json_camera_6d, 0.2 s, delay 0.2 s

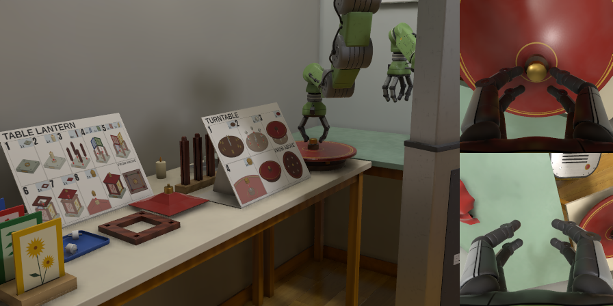R 683 -225 2110, 2 97 22, -85 13 -51, 50, tips 18 -33 146, 18 33 146, -18 33 146, -18 -33 146. L 336 -59 2070, 2 97 23, -96 -5 27, 41, tips 18 29 147, 18 -29 147, -18 -28 146, -18 28 146. Base. Camera 514, -2 -97 -22
{"right": {"position": [0.683, -0.225, 2.110], "rotation": [0.528, 0.180, -0.830, -0.849, 0.131, -0.511], "gripper": 0.050, "thumb": [0.018, -0.033, 0.146], "index": [0.018, 0.033, 0.146], "middle": [-0.018, 0.033, 0.146], "ring": [-0.018, -0.033, 0.146]}, "left": {"position": [0.336, -0.059, 2.070], "rotation": [-0.274, 0.222, -0.936, -0.961, -0.046, 0.271], "gripper": 0.041, "thumb": [0.018, 0.029, 0.147], "index": [0.018, -0.029, 0.147], "middle": [-0.018, -0.028, 0.146], "ring": [-0.018, 0.028, 0.146]}, "base": [0.000, 0.000, 0.000]}

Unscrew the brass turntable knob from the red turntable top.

{"right": {"position": [0.683, -0.225, 2.110], "rotation": [0.528, 0.180, -0.830, -0.849, 0.131, -0.511], "gripper": 0.050, "thumb": [0.018, -0.033, 0.147], "index": [0.018, 0.033, 0.146], "middle": [-0.018, 0.033, 0.146], "ring": [-0.018, -0.033, 0.146]}, "left": {"position": [0.348, -0.056, 2.060], "rotation": [-0.923, 0.102, -0.371, -0.384, -0.200, 0.901], "gripper": 0.041, "thumb": [0.018, 0.029, 0.147], "index": [0.018, -0.029, 0.147], "middle": [-0.018, -0.028, 0.146], "ring": [-0.018, 0.028, 0.146]}, "base": [0.000, 0.000, 0.000]}
